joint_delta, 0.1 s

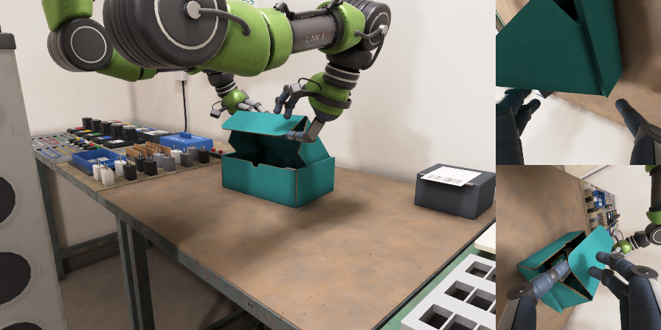R joints 2 -9 107 19 -102 -82, 406 -79 188, 4 85 -53, 13 52 84, 34, tips 0 -23 145, 12 34 146, -12 22 146. L joints 2 -1 93 4 -68 -101, 529 138 130, 22 -67 -71, 37 73 -58, 117, tips 0 65 145, 12 -74 144, -12 -64 147. Torso joints 807. Base. Camera -136 -575 299, 63 73 -26, 75 -66 -3

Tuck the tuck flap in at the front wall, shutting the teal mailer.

R407477503509458610488t500511500i500504500m500489500 L507537429576537399497t500500500i500507502m500500500 B500500500
